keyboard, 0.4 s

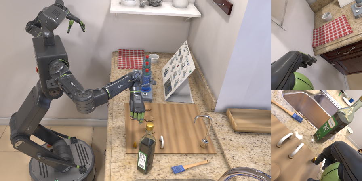R 78 896 1031, 0 100 0, 22 0 -98, 20, tips 15 22 125, 15 71 126, 6 43 74, -10 40 66, -21 39 60. L -404 771 1865, 1 100 0, -92 0 -40, 96, tips 15 12 123, 21 -106 124, 4 -106 125, -13 -107 122, -28 -104 102. Base. Camera 1022, 4 57 82, 100 -7 0

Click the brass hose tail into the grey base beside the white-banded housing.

R> a15 f28 s81 e14
